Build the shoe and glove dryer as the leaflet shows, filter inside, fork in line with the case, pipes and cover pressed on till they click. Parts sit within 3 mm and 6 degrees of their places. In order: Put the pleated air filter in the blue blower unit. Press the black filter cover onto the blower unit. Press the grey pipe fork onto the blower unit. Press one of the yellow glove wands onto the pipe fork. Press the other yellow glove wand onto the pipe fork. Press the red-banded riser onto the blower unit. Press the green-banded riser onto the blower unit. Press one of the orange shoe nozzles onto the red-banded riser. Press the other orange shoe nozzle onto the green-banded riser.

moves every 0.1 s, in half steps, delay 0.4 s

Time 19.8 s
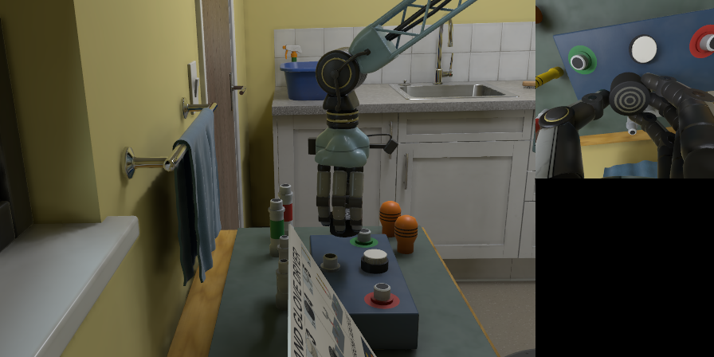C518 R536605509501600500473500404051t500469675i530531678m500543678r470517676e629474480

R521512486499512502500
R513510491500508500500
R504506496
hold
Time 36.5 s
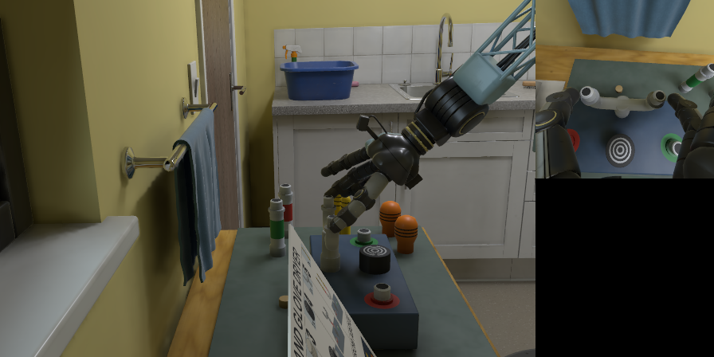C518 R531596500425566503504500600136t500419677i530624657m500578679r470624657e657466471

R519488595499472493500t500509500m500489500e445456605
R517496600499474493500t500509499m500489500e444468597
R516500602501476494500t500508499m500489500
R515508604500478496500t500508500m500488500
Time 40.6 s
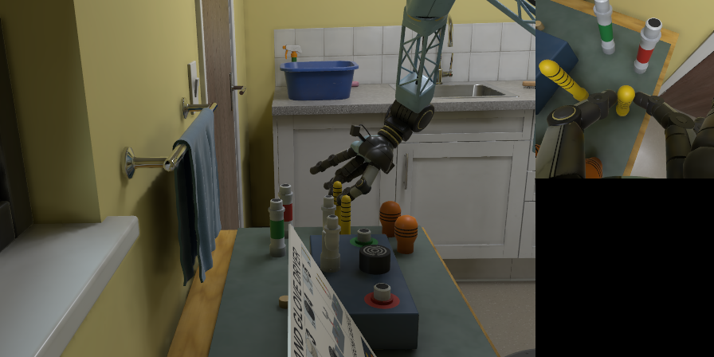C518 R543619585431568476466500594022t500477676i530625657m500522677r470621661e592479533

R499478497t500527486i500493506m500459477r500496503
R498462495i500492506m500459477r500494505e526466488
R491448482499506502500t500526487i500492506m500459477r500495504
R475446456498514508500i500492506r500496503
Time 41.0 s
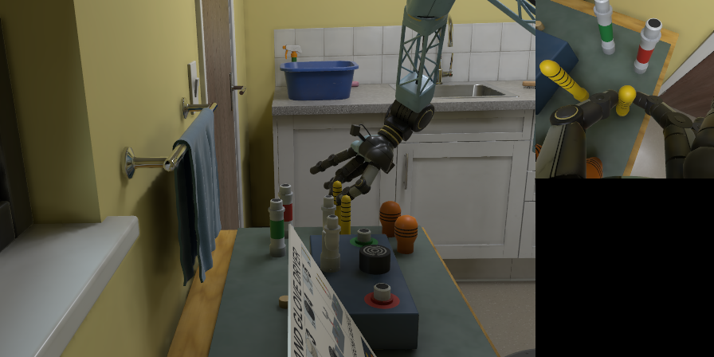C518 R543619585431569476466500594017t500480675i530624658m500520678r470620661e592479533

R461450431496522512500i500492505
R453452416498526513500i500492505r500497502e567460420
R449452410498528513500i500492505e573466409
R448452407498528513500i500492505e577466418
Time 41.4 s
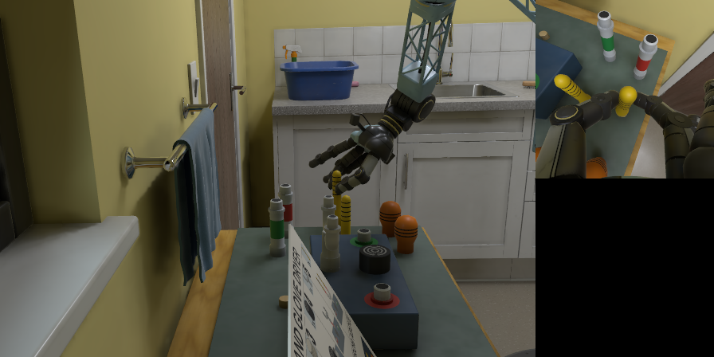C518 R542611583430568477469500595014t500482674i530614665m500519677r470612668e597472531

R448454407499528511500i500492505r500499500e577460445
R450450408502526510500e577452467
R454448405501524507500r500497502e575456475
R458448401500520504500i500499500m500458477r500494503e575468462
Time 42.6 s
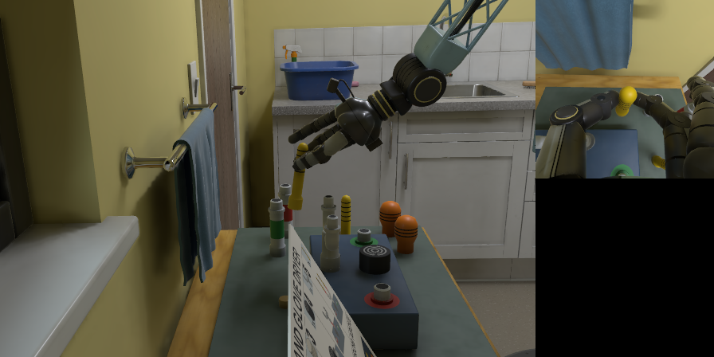C518 R517581529419558507508499600014t500482674i530597676m500519677r470600674e639450502

R532464409501470489500r500497501e528462559
R534474419500470491500e518466563
R531480430499474493500
R525488446498478495500
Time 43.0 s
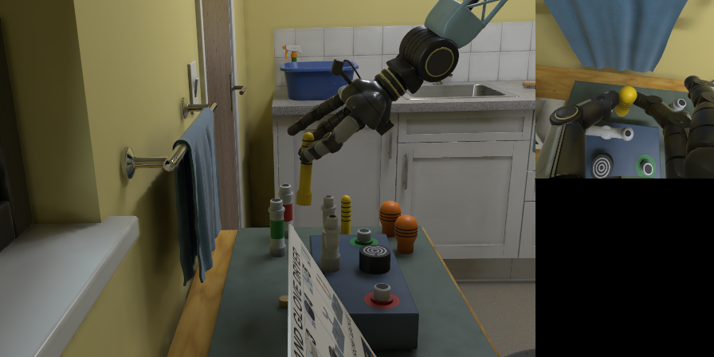C518 R519572510422563499499499600014t500482674i530594676m500519677r470598675e651443505

R519494458500482496500
R513500473499486497500
R508502484499492497500
R504502496
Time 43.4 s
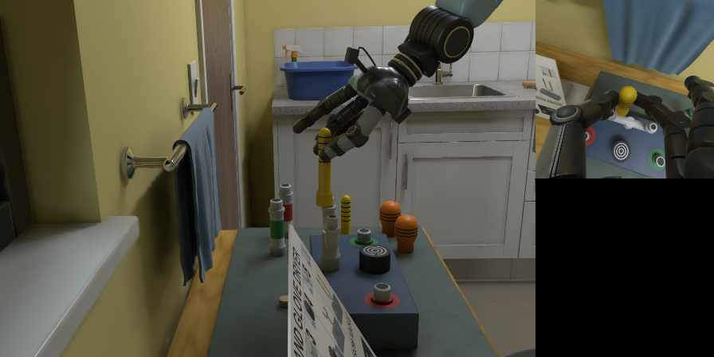C518 R526566491428567484478499597014t500482674i530595676m500519677r470595676e656437515

hold
R500502500
hold
hold
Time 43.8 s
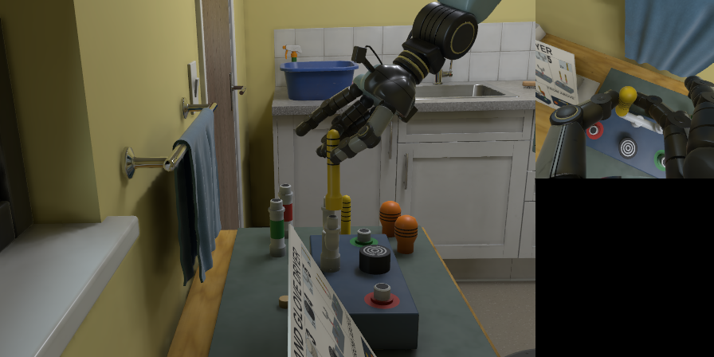C518 R529566486431569479470499595014t500482674i530595676m500519677r470595676e655435520

R498502499504500502500
R496506498510500503500
R496508496510500503500
R497508496
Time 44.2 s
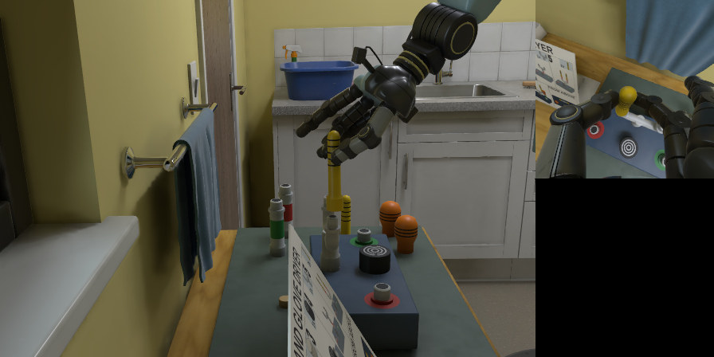C518 R529566486431569479470500595014t500482674i530595676m500519677r470595676e655435521

R499512502
R501516503
R500518500
R500516500
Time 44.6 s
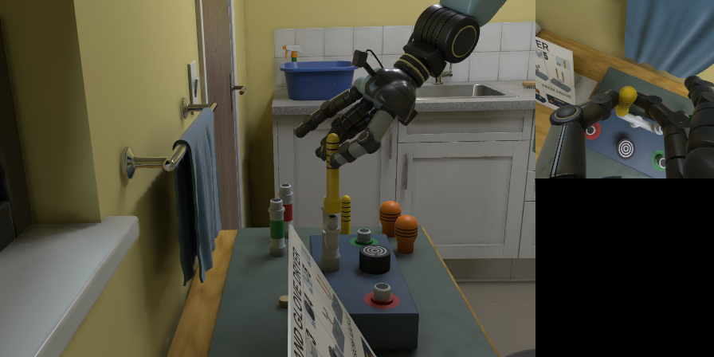C518 R528567486430569481470495595014t500482674i530595676m500519677r470595676e656436516

R500512500
R500506500
hold
hold
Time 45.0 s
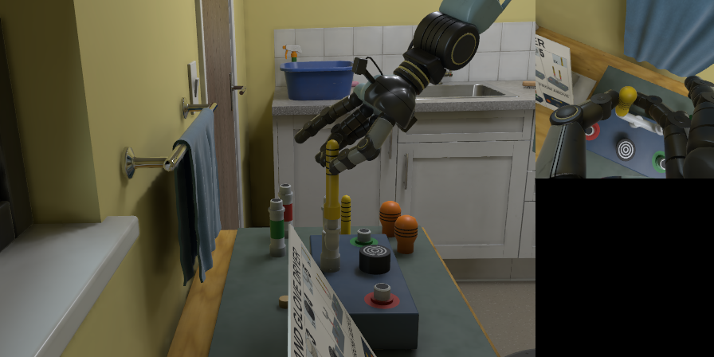C518 R528570486430569482470494595014t500482674i530595676m500519677r470595676e654438513

hold
R500508500
R500518500
R500526500
R500524500
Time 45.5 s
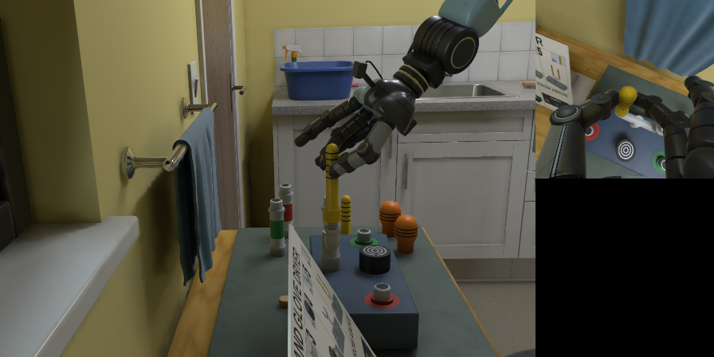C518 R528572486430569482470495595014t500482674i530595676m500519677r470595676e654438513

R502520501
R502524501
R500524500
hold
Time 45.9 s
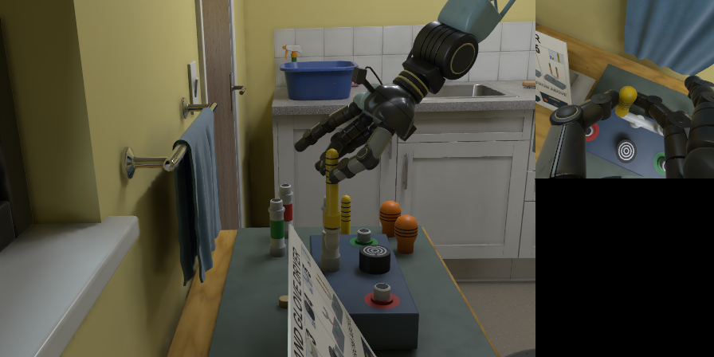C518 R528574486430569482470494595014t500482674i530595676m500519677r470595676e652440511

R499522502
hold
hold
R499514502t500513495m500477491
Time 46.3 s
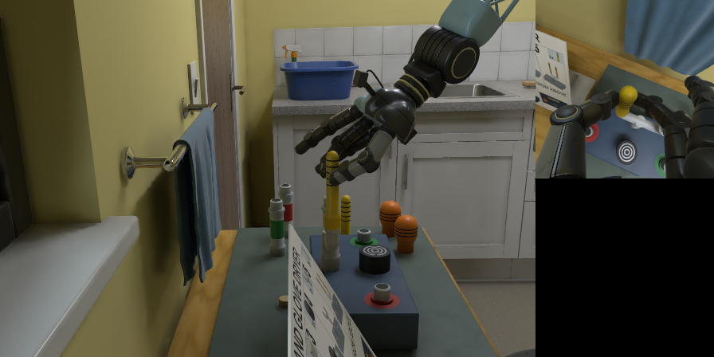C518 R528575486429568482470495595014t500482674i530595676m500519677r470595676e651440510

R499506502t500501500m500499500
R499504502t500499500m500500501
Rm500500499
Rt500499500m500500499
Rm500500499
Rt500495500i500502499m500504500r500502499
Rt500488501i500515492m500509501r500515492
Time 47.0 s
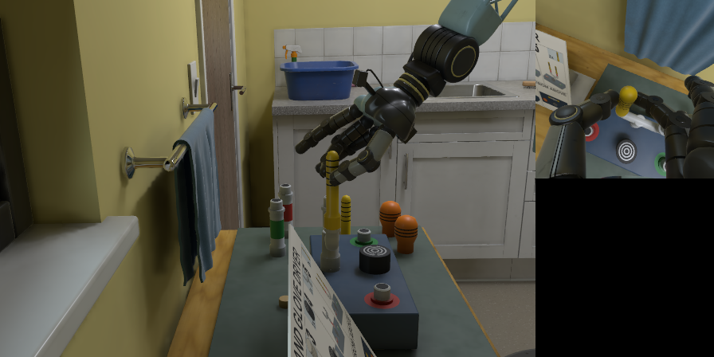C518 R528575486429569482470495595017t500481674i530595676m500521677r470595676e652440511

R502500501t500493501i500519489m500503501r500519489
R506494501t500494501i500519488m500503501r500519488
R513488505t500494500i500514490m500504500r500514490
R525488522500498500500t500491500i500510492m500508500r500511492
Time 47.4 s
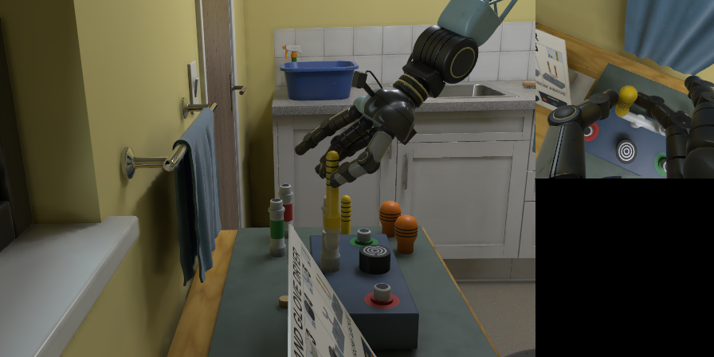C518 R528576486430569482470495595021t500478674i530595676m500523677r470595676e651440511

R535494542498494499500i500508494m500508500r500507494e513478540
R535510569498492499500r500504497e500482549
R533526590498488499500i500503498r500501499e485490544
R530538600498486499500i500501499r500504496e472498537
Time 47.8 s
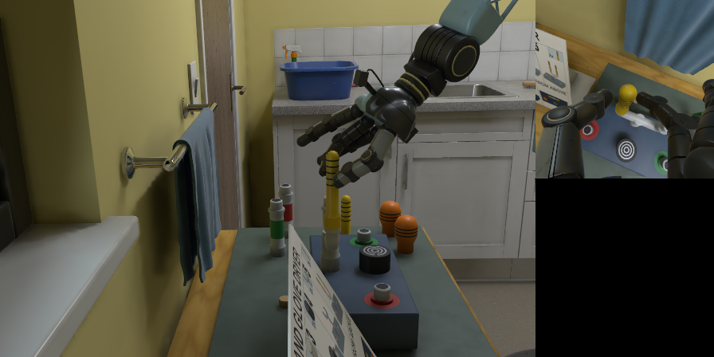C518 R529575486430569482470495595035t500470675i530616664m500528678r470617663e653439511

R527538601496484498500r500503497e464500540
R527540603496486498500r500503497e455504545
R526540605498486499500r500504496
R526542605498486499500r500504496
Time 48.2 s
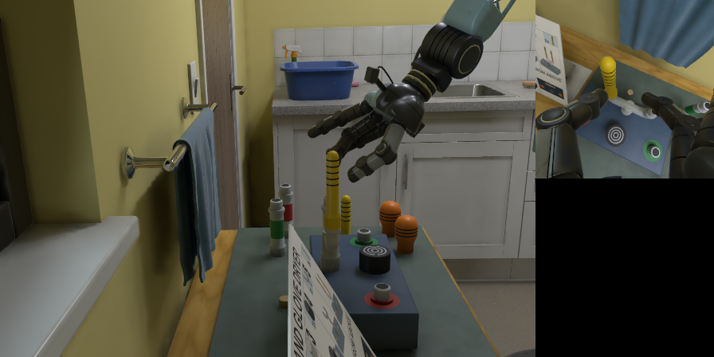C518 R536576499431569478465495594050t500463675i530624657m500536678r470622660e653436519

R526542605498486499500
R524544604498486499500
R524546604499486497500r500503497e427532535
R523548601499488497500
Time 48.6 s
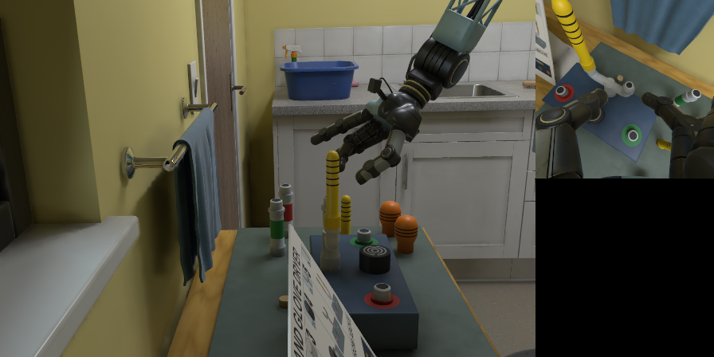C518 R541584519433568470456497590050t500462675i530624657m500536678r470622659e645437527

R521550600499490497500r500503497
R520552593498492499500
R517552582498492499500
R512548564e434548529
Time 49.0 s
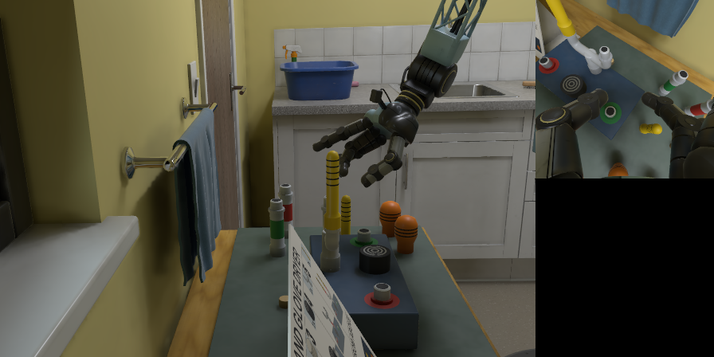C518 R547592540437568463447497585050t500462675i530624657m500536678r470622660e632441535

R509540549r500503497e447542520
R503530530
R499522515499500497500
R497512505r500503497
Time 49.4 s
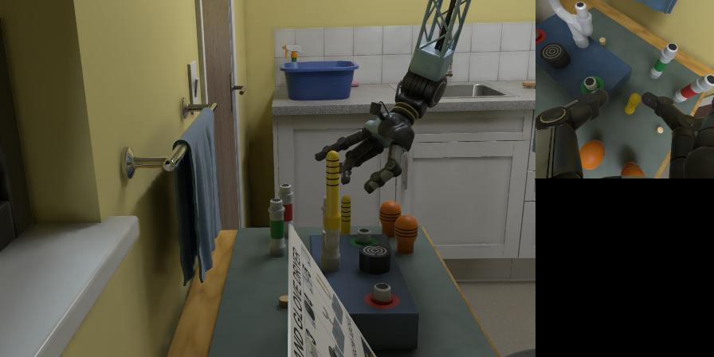C518 R551603558440568458442499581050t500462675i530624657m500536678r470621660e616450544

hold
R500500500r500503497
Rr500503497
Rr500503497
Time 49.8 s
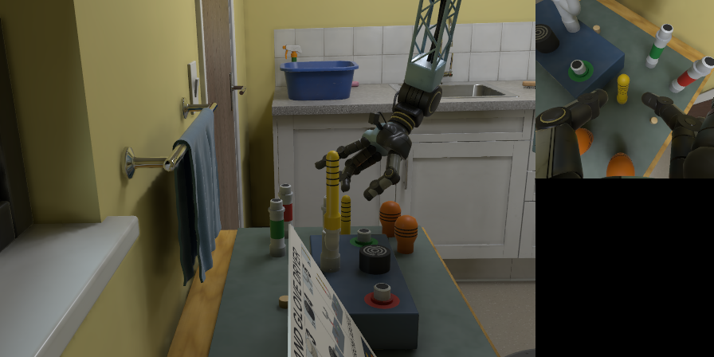C518 R552609565441569457441500581050t500462675i530624657m500536678r470620661e607457547

R497504496t500502500m500497500r500507494
R490514488t500504500m500495500
R482524482
R475532478t500504500m500495500r500503497
R475532478t500504500m500495500
R478528482t500504500m500495500
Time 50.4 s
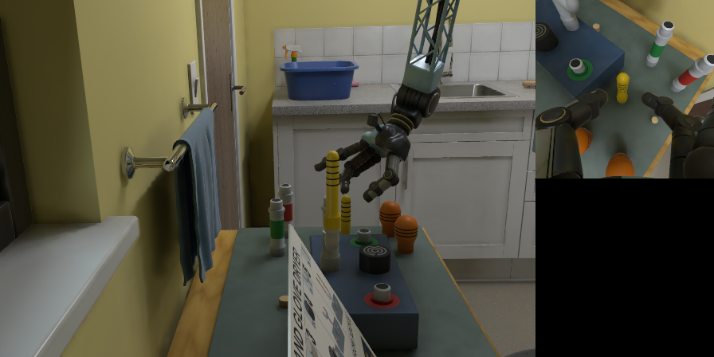C518 R551610565442569457441500581050t500463675i530624657m500536678r470618663e607458547

R484522487t500504500m500495500
R487512491t500504500m500495500
R492508494m500495500
Rt500504501m500495500
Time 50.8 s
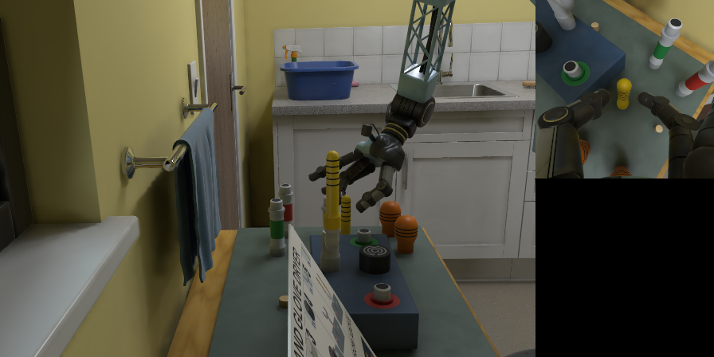C518 R547616561442569457441500581039t500467675i530624657m500530678r470624657e602463545

R500502500m500495500
Rt500504500m500495500
Rt500505500m500495500
Rt500505500m500495500
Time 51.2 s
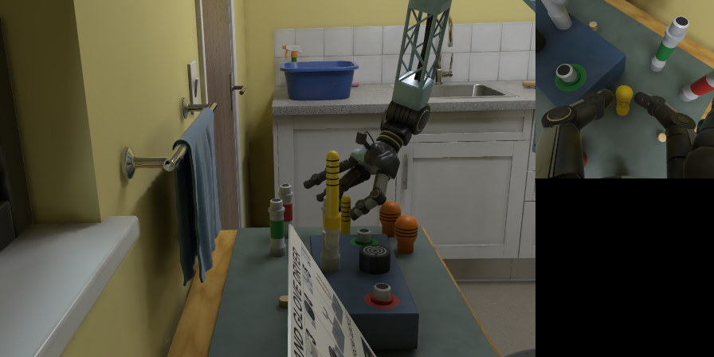C518 R544619559442569457441500581029t500471675i530624657m500524678r470625657e600466544

Rt500502500m500496499
Rt500513495i500496504m500479491r500495504
R500494500t500523489i500493506m500464480r500493506
R500486500t500529486i500493506m500458474r500493506e510492494
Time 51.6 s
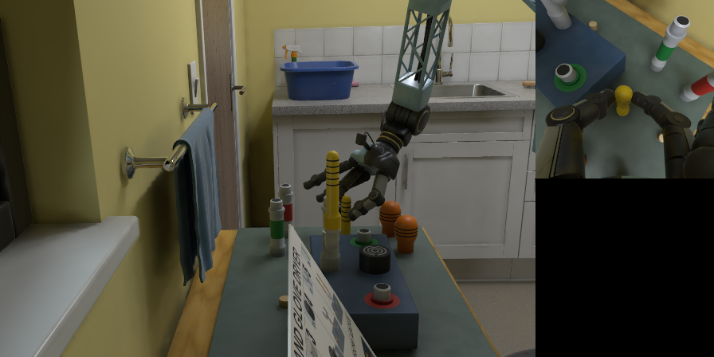C518 R544619559442569457441500581020t500475676i530624657m500518678r470625657e599466544

R501468498t500527487i500492506m500459475r500492506
R500454496t500527487i500492506m500458475r500492506
R494436481i500492506r500492506
R488426467i500492505r500492505
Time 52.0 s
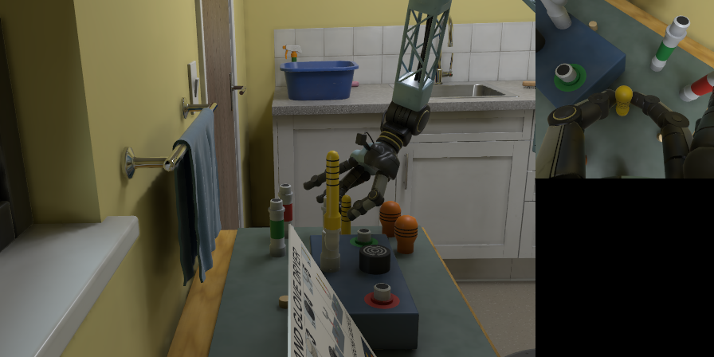C518 R544619559442569457441500581016t500477676i530623658m500516678r470622659e600466544

R483416449503502499500i500492505r500492505e587430479
R481410444504502497500i500492505r500492505e597428477
R480406436502502496500i500492504r500492505e601432481
R477408435502502496500
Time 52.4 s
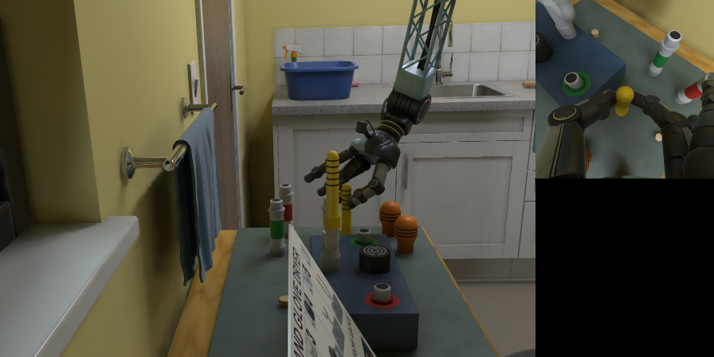C518 R544611558441569457441500581014t500479675i530612667m500516677r470612667e607458543

R477412430502504496500
R476414427504504497500i500495502
R477420426503504499500
R475426425500504500500
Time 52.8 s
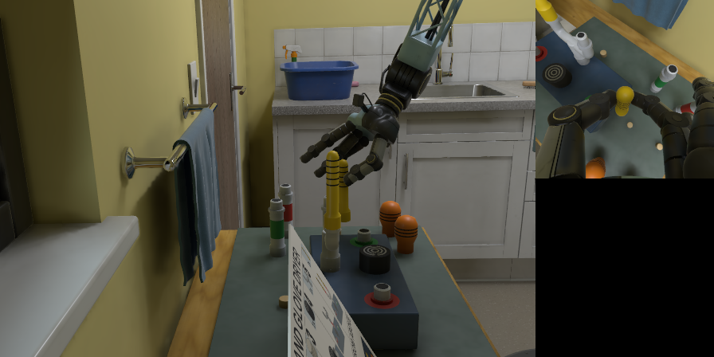C518 R540593547442570459442500581014t500479675i530603673m500516677r470603673e625444539

R478440428499504502500
R479452436498502504500
R483468445497500505500
R485480454496498504500
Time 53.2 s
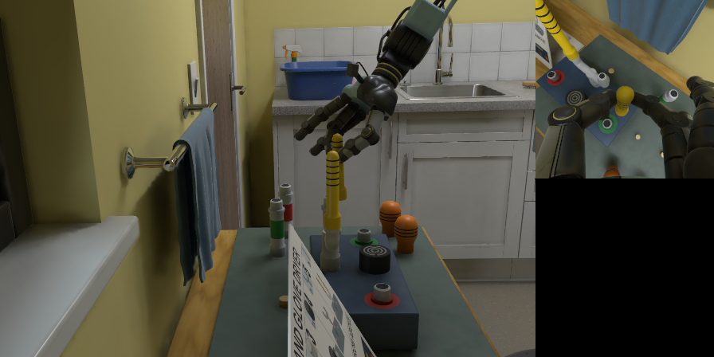C518 R535576533442572462444499583014t500479675i530596675m500516677r470599675e644435539

R491494469496498504500
R494504481
R497506492
hold
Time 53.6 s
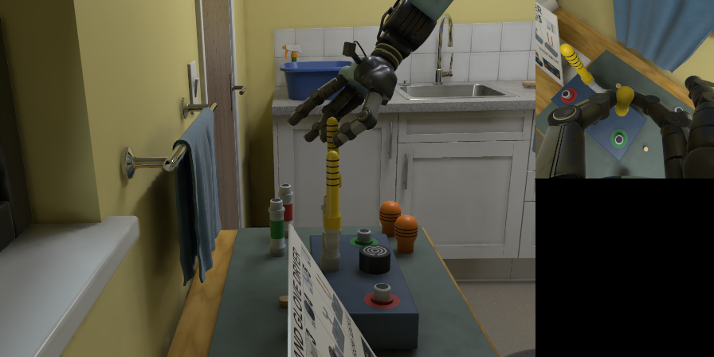C518 R531566519440571462446499584014t500479675i530595676m500516677r470599675e651432539

hold
hold
R498506499504500502500
R496514498505500503500
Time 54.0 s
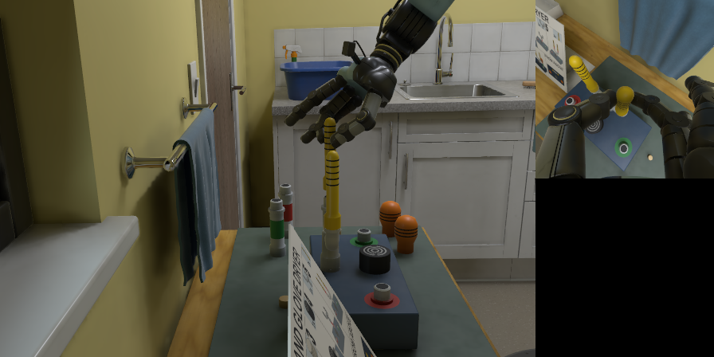C518 R530566515439569460445500584014t500479675i530595676m500516677r470599675e650433537

R496520498
R498520499
R500518500
R500516500
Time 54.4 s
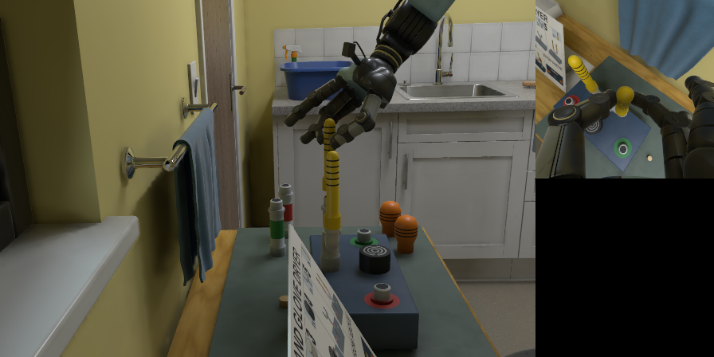C518 R529566515439569461445498584014t500479675i530595676m500516677r470599675e650433537

Rm500457474
hold
hold
R501510498
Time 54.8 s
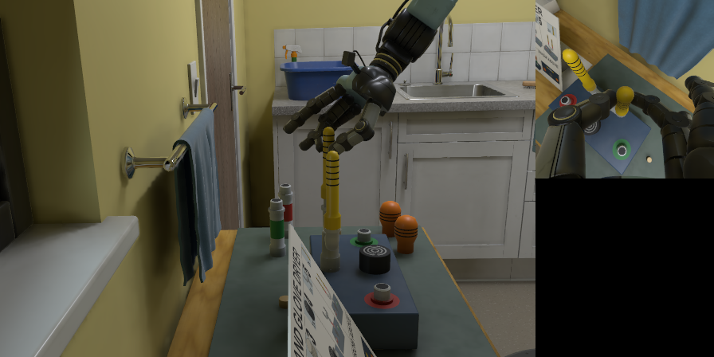C518 R529570514439569462445497584014t500479675i530595676m500516677r470599675e647434534

R500520500e488510483
R500526500e484512478
R500522500
R502520501
R502524501
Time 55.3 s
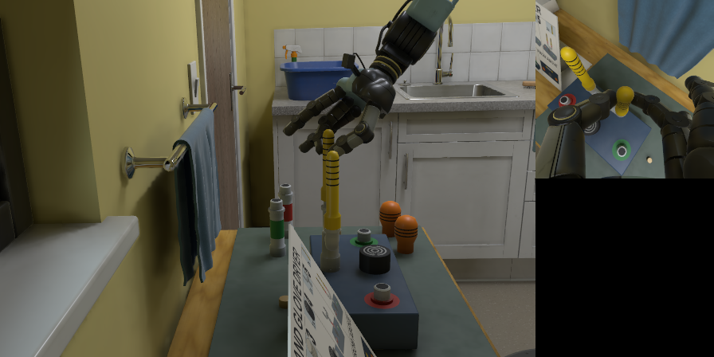C518 R529572514438569462445497584014t500479675i530595676m500516677r470599675e645435534

hold
R500522500
hold
hold
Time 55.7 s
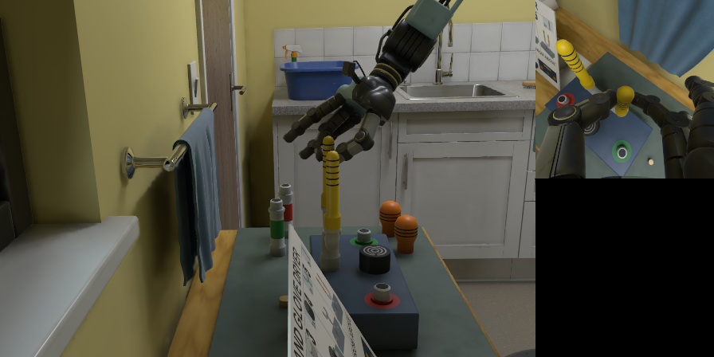C518 R529575514438569462445497584014t500479674i530595676m500516677r470599675e643437531

R500512500t500514495m500477490
R500504500t500499500m500499500
R500502500m500499500
Rm500499500
Rt500500499m500500499
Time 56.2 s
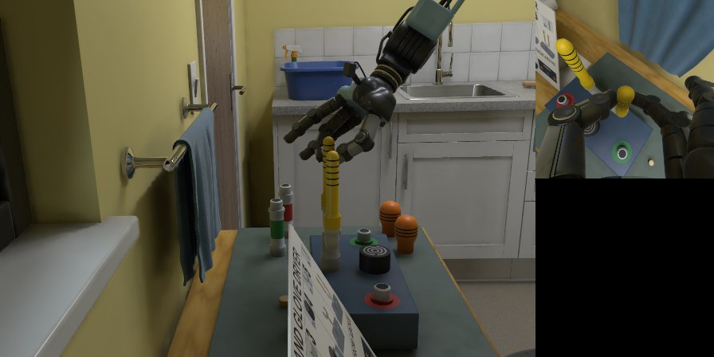C518 R529575514438568461445497584014t500479674i530595676m500517677r470599675e643437530

Rt500499500
R499502502t500495500i500502499m500504499r500502499
Rt500489501i500515492m500511500r500513492
Rt500494501i500517491m500507500r500515491
R505494503t500494501i500516490m500506501r500514490
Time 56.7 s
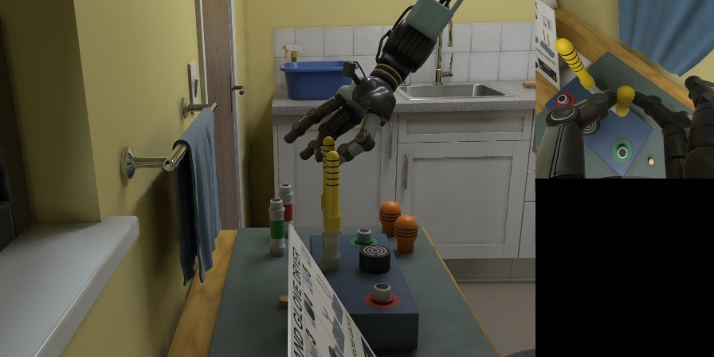C518 R529575514438569462445497584019t500477674i530595676m500519678r470599675e643437531

R512486508t500494501i500515490m500505501r500511491
R523474521499500502500t500491501i500512491m500508501r500509492
R531466536497502505500t500489500i500509493m500510500r500512490
R527482563492504512500t500489500m500510500
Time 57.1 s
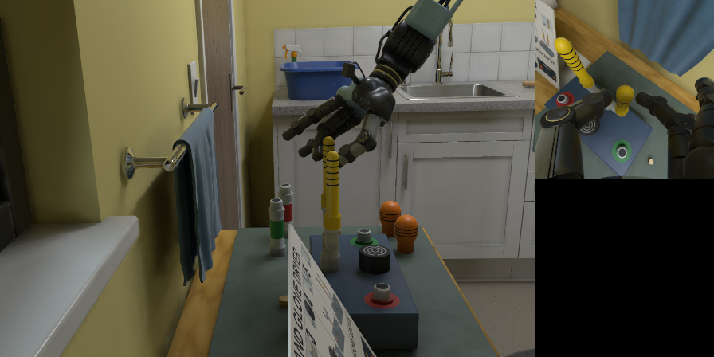C518 R529575514439569462445497584034t500470675i530609669m500527677r470612667e643437531

R511508586486510520500t500493500i500504496
R489538597484516523500t500497500i500502498r500502498e424536482
R479556595486520524500t500501500i500502498e395554468
R476566588490526520500t500501500e388566464
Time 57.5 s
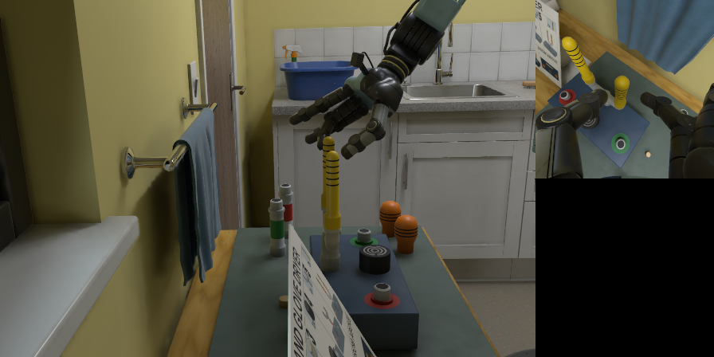C518 R534570520436567462446497584052t500460676i530622660m500536678r470620661e648433535

R476570588493530514500r500501499e394572467
R479572586496534507500
R483572583500534500500i500503497
R486570585502534492500
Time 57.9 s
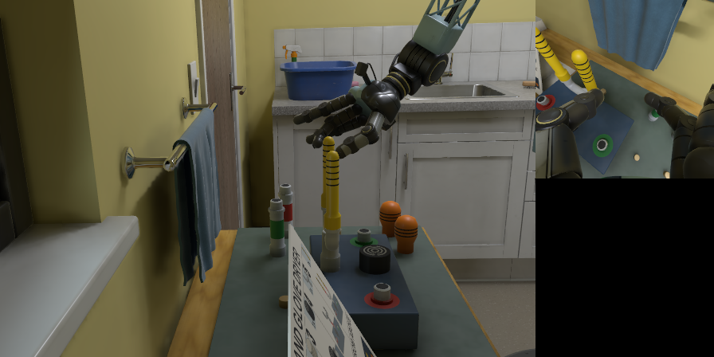C518 R532577538423553463456498590061t500456676i530622659m500540678r470624658e638438534

R489568589503530486500e450542493
R489564589504524479500e457534510
R486560589503514477500e458528530
R483552588502504479500e458524548
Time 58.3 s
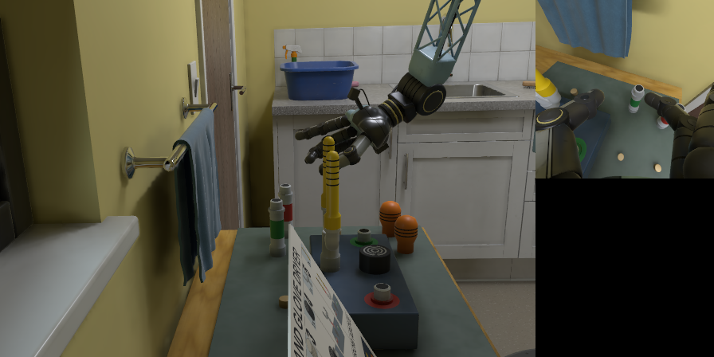C518 R528591555416550480476499597061t500457676i530622659m500541678r470625657e619451529

R479546581503496481500e459526555
R479538563502492487500e462526553
R480530548502490492500e467526544
R485522530500492496500
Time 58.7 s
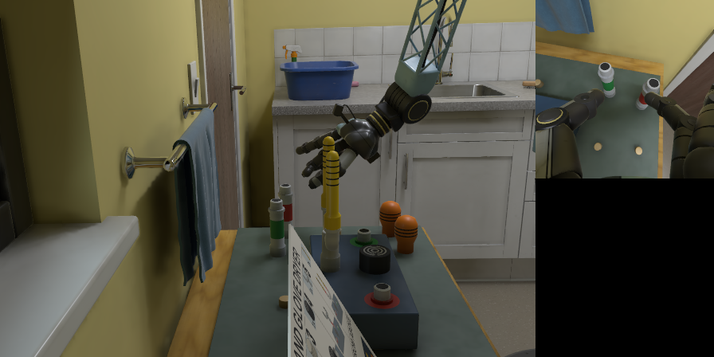C518 R525604574421561492490500599061t500457676i530622659m500541678r470625657e610458531

R487514518
R492508507500498500500
hold
hold
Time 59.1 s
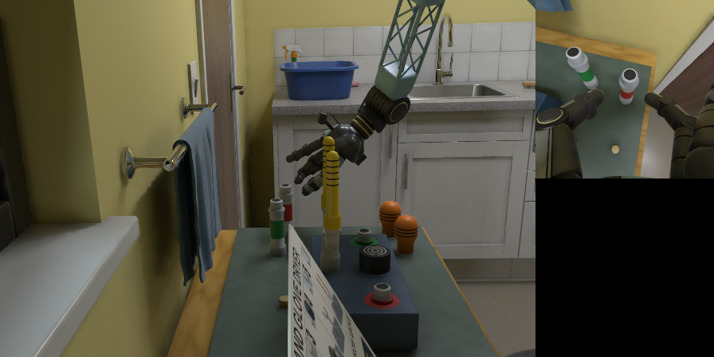C518 R521611586427567488484499599061t500457676i530622659m500541678r470625657e602464542

R501498498
hold
hold
R490512497t500501500i500503497m500498500
R479524496t500505500m500495500
